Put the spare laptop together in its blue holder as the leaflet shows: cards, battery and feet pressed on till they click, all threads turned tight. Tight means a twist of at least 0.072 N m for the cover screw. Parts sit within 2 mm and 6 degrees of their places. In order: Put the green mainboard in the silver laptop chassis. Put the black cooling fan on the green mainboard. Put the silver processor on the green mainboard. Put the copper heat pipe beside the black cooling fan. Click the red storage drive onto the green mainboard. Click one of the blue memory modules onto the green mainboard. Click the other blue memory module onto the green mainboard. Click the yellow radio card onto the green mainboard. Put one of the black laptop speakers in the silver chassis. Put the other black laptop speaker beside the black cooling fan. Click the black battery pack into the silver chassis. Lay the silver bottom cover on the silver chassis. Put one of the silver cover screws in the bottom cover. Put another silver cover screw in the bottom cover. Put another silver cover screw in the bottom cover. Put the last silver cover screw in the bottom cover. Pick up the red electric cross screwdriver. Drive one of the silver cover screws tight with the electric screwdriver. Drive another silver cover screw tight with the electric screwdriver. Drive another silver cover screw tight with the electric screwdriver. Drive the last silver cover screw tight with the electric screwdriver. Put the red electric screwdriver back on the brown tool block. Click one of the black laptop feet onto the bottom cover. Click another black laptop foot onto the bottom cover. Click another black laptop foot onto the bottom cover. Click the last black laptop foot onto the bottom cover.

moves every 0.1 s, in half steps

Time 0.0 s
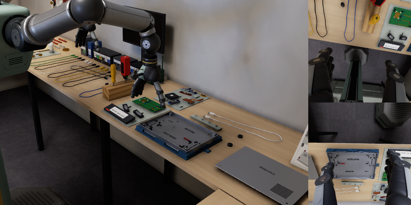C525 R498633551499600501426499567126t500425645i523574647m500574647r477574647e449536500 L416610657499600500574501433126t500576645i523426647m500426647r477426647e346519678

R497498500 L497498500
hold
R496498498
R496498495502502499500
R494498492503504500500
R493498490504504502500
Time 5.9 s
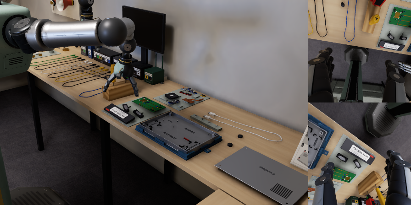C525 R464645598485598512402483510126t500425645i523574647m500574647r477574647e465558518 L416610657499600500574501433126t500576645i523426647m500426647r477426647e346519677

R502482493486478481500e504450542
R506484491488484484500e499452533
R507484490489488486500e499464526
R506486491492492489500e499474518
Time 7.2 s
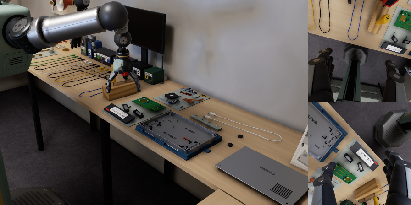C525 R466641595499600500400499495118t500431646i523567647m500567647r477567647e465546526 L408612661499600500582500443126t500576645i523426647m500426647r477426647e339521685

Rt500509499i500491499m500491499r500491499 L407526542500458500500e425502546
Rt500507502i500496501m500496501r500496501 L407526542500458500500e425498536
Rt500495500i500501500m500501500r500501500 L408526541500458500500e423510540
Rt500497500i500499500m500499500r500499500 L408526541500460500500
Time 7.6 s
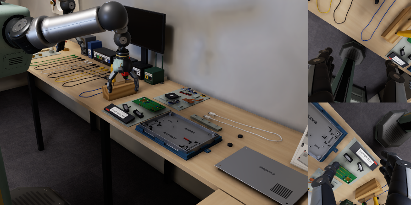C525 R466641595499600500400499495104t500438646i523560647m500560647r477560647e465546526 L389618670500600499596500472126t500576645i523426647m500426647r477426647e321522695

R498498501t500501498 L409528542501460502500
Rt500505499 L408528544501458502500
Rt500513501i500495501m500495501r500495501 L407528542500458500500
Rt500528501i500487501m500487501r500487501 L407528542500458500500e410530522
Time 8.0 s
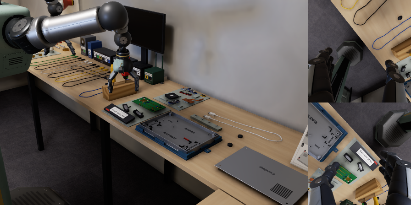C525 R466641595499600500400499495100t500440645i523558647m500558647r477558647e465546526 L369625679500600500600500503126t500576645i523426647m500426647r477426647e302529703

Rt500500499i500501500m500501500r500501500 L408526541500460500500e411528514
Rt500494499i500504499m500504499r500504499 L410526540500460500500
L408528541501458502500
L408528541501458502500
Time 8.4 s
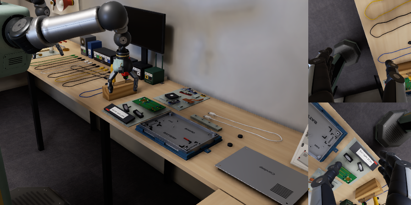C525 R466641595499600500400499495096t500443646i523557647m500557647r477557647e465546526 L349631688500600500594500533126t500576645i523426647m500426647r477426647e281537705

Rt500497499 L411526541500460500500
L411526541500460500500e405548483
L408526541501460502500
L410526540501460502500
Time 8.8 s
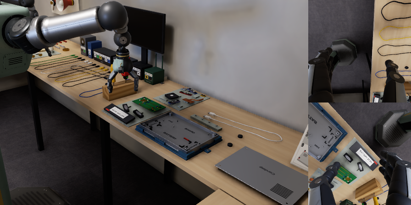C525 R466641595499600500400499495099t500441645i523558647m500558647r477558647e465546526 L330637698500600500580500561126t500576645i523426647m500426647r477426647e259549702

L428520531501468502500e434546475
L450514523501478502500e457522479
L474506512501488502500e480508490
Le497498500
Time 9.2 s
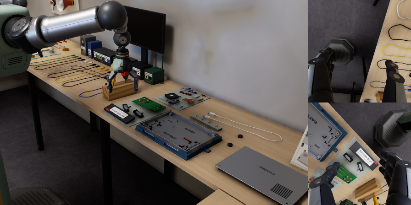C525 R466641596500600500400500495100t500441645i523558647m500558647r477558647e465546526 L318640703500600500568500574126t500576645i523426647m500426647r477426647e247557697

hold
hold
hold
hold
L498498497
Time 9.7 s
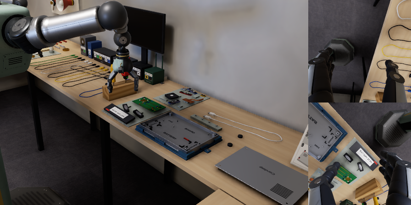C525 R466641595500600500400500495100t500441645i523558647m500558647r477558647e465546526 L318640703500600500567500574126t500576645i523426647m500426647r477426647e248556697

R499498496
hold
hold
hold
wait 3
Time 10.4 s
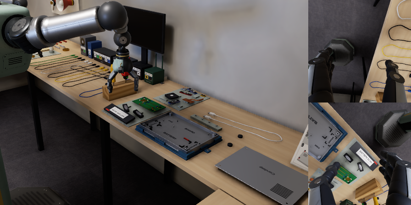C525 R466641595500600500400500495100t500441645i523558647m500558647r477558647e465546525 L318640703500600500567500574126t500576645i523426647m500426647r477426647e248556697

R499500498 B503497500
B511487500
B520475500
B527467500
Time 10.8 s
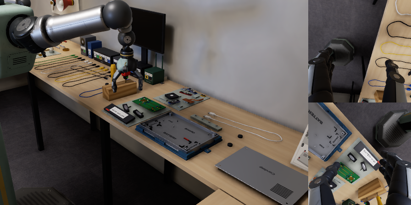C525 R474640595500600500400500495100t500441645i523558647m500558647r477558647e472546526 L326641702500600500567500574126t500576645i523426647m500426647r477426647e255556697

B529466500
B523474500
B513485500
hold
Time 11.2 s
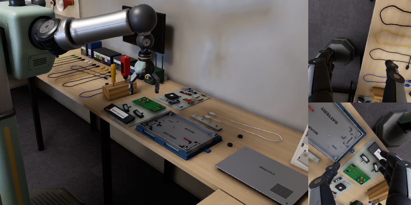C525 R490642594499600500400499495100t500441645i523558647m500558647r477558647e487546525 L342640702499600500568501574126t500576645i523426647m500426647r477426647e270556696

hold
hold
hold
hold
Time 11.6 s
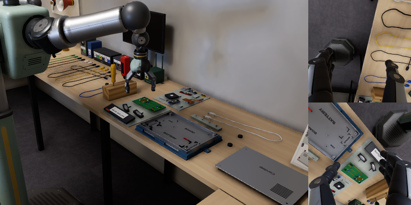C525 R486640594500600500400500495100t500441645i523558647m500558647r477558647e486546525 L338640702500600500567500574126t500576645i523426647m500426647r477426647e269556696

hold
hold
hold
hold
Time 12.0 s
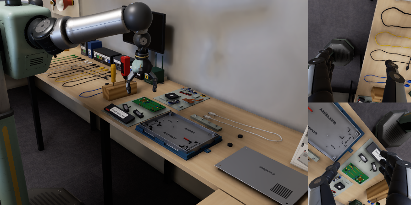C525 R488641594500600500400500495100t500441645i523558647m500558647r477558647e486546525 L340640702500600500567500574126t500576645i523426647m500426647r477426647e269556696

R498500501
R502510516500494500500
R503520538501486502500
R504532559504478502500
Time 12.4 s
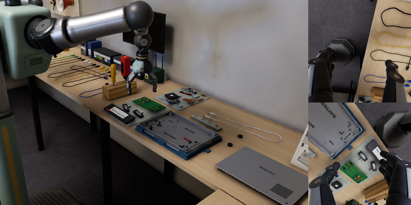C525 R488644600499600500401499488100t500441645i523558647m500558647r477558647e487546529 L340640702500600500567500574126t500576645i523426647m500426647r477426647e269556696

R505542576504472502500
R504546582504470502500e513520588
R503546585504470502500e510528587
R504544582504470502500
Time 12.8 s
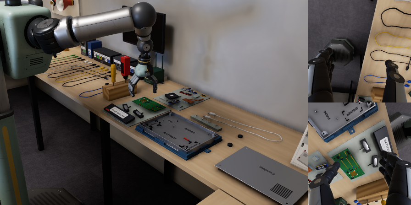C525 R489654619497600502406497466100t500441645i523558647m500558647r477558647e490549548 L340640702500600500567500574126t500576645i523426647m500426647r477426647e269556696

R504544582506470501500
R505544584506470501500e497540582
R505546584504470502500
R505546581504472502500
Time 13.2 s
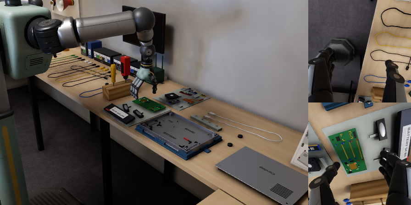C525 R490665637494600503416497445100t500441645i523558647m500558647r477558647e489557567 L340640702500600500567500574126t500576645i523426647m500426647r477426647e269557696

R504542579506472501500
R503534565506476501500
R502524546503484500500
R501510522503492500500
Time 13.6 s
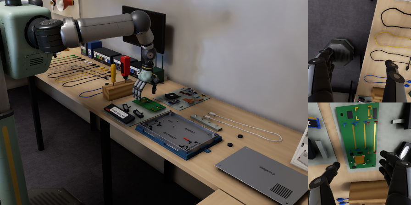C525 R491672651492600505426497433100t500441645i523558647m500558647r477558647e485562582 L340641702500600500567500574126t500576645i523426647m500426647r477426647e269557696

R501502504
hold
hold
hold
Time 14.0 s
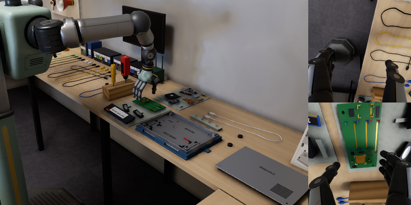C525 R491672651492600506426498433100t500441645i523558647m500558647r477558647e484563582 L340640702500600500567500574126t500576645i523426647m500426647r477426647e269557696

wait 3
R502500496
hold
hold
R500498497
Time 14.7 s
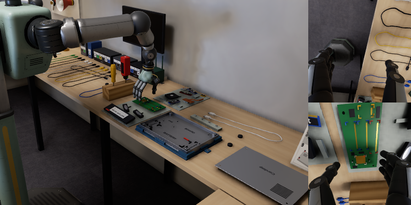C525 R491672651492600506426498433100t500441645i523558647m500558647r477558647e484563582 L340640702500600500567500574126t500576645i523426647m500426647r477426647e269557696

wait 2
R496508495
R492520493
R488530491
R490532493503502500500
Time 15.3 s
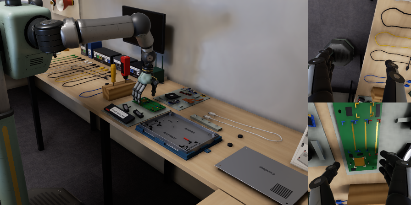C525 R490676650492600505426498433100t500441645i523558647m500558647r477558647e485565582 L340640702500600500567500574126t500576645i523426647m500426647r477426647e269557696

R494526495
R498516497
R498510497
R499506498
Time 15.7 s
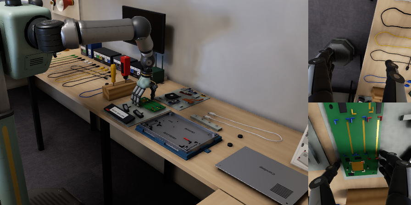C525 R489680649492599507425499433100t500441645i523558647m500558647r477558647e485568581 L340640702500600500567500574126t500576645i523426647m500426647r477426647e269557696

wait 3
Ri500499500
hold
hold
R498500497
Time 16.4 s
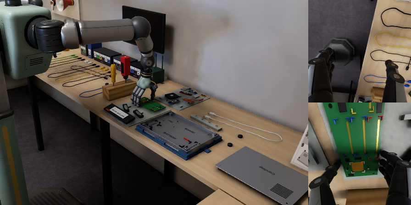C525 R489681650492599506426498433100t500441645i523558646m500558647r477558647e485568582 L340640702500600500567500574126t500576645i523426647m500426647r477426647e269557696

R498502497
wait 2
Rt500503500i500495500m500497500r500497500
Rt500505500i500494500m500495500r500495500
hold
Ri500493501m500495500r500495500
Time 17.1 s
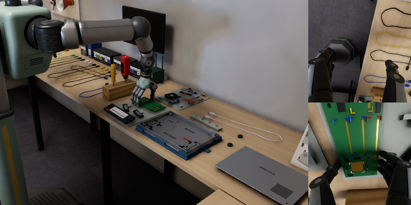C525 R489681649492599506426498433094t500443645i523556646m500555647r477555647e485568582 L340640702500600500567500574126t500576645i523426647m500426647r477426647e269557696

Rt500502500i500493501m500495500r500495500
Rt500497500i500493501m500495500r500495500
Rm500499500r500499500
Rt500498500i500493501
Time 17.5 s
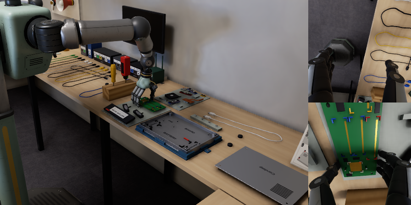C525 R489681649492599506425498433091t500442645i523554646m500551647r477551647e485568582 L339640702500600500567500574126t500576645i523426647m500426647r477426647e269557696

Rm500501500r500501500
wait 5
Rt500506500i500497500m500498500r500498500
Rt500512500i500494500m500495500r500495500
Rt500517500i500492500m500493500r500493500
Ri500491501m500492500r500492500
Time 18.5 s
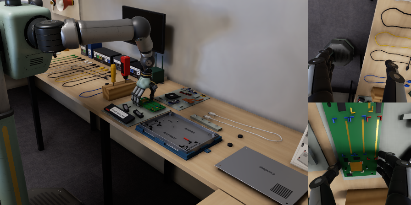C525 R489681649492599506425498433088t500446645i523552646m500551646r477551646e485568582 L340640702500600500567500574126t500576645i523426647m500426647r477426647e269557696

Rt500515500i500491501m500490500r500490500
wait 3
R502500499
hold
R502498499
R502494499
R500492497
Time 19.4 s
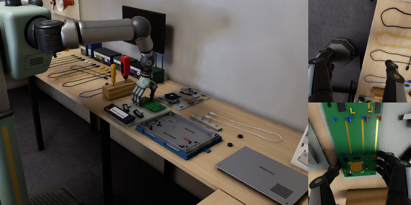C525 R489680650492599506425498433087t500446645i523551646m500550646r477550646e485568582 L340640702500600500567500574126t500576645i523426647m500426647r477426647e269557696

R500488497
R500484497
R499480498
R498478497
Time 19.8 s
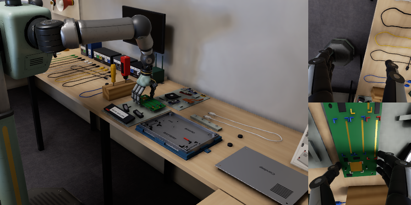C525 R489678650492599507426499433087t500446645i523550646m500550646r477550646e485566581 L340640702500600500567500574126t500576645i523426647m500426647r477426647e269557696

R498478497
R500484497
hold
R500496497
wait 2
